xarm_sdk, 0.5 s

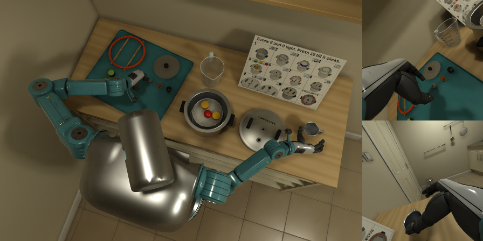R 422 -603 156, 84 -29 -45, -33 -94 0, 92, tips 15 -7 124, 21 101 125, 4 100 125. L 420 222 182, 8 2 -100, -98 20 -8, 26, tips 15 -18 125, 15 -75 126, 7 -44 74. Base. Camera -42 -202 1395, 27 14 -95, 32 -95 -5
right.set_servo_cartesian([422.2, -603.0, 156.0, 179.9, -63.3, -19.0])
right.set_gripper_position(817)
right.move_thumb(15.1, -6.9, 124.2)
right.move_index(20.6, 100.6, 125.3)
right.move_middle(4.2, 100.2, 125.2)
left.set_servo_cartesian([419.5, 222.2, 182.4, -175.6, 2.1, -101.2])
left.set_gripper_position(232)
left.move_thumb(15.3, -18.3, 124.5)
left.move_index(14.8, -75.2, 125.8)
left.move_middle(6.6, -43.7, 74.0)
base.move(0.0, 0.0, 0.0)

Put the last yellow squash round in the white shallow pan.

right.set_servo_cartesian([422.4, -602.9, 155.8, 179.9, -63.4, -19.0])
right.set_gripper_position(823)
right.move_thumb(15.1, -7.7, 124.3)
right.move_index(20.6, 100.5, 125.3)
right.move_middle(4.3, 100.1, 125.1)
left.set_servo_cartesian([413.2, 345.2, 167.9, -176.1, -1.8, -83.7])
left.set_gripper_position(228)
left.move_thumb(15.2, -18.4, 124.5)
left.move_index(14.7, -75.8, 125.8)
left.move_middle(6.6, -43.8, 74.1)
base.move(0.1, 0.0, 0.0)
